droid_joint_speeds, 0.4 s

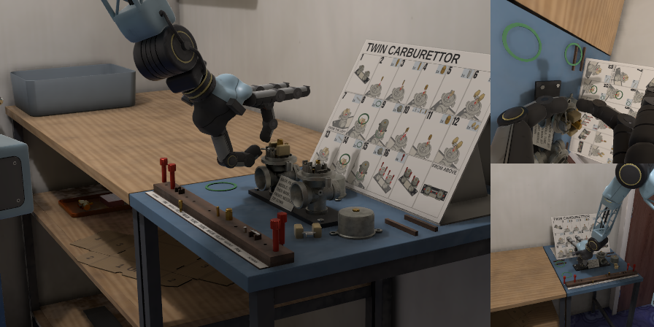R joints -48 45 -30 120 11 -21 24, 769 213 894, 72 -2 -69, 69 -2 72, 13, tips 0 -19 158, 30 125 157, 0 17 160, -30 125 157. Torso joints 510. Base. Camera -172 -953 1232, 59 77 -24, 79 -62 -3

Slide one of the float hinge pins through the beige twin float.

[0.49, -0.14, 0.42, -0.18, -0.65, 0.46, 0.09, 0.92, 0.000, 0.000, 0.000, 0.000, 0.000, 0.000, 0.000, 0.000, 0.000, 0.000, 0.000, 0.000, 0.003, 0.000, 0.000, 0.000]
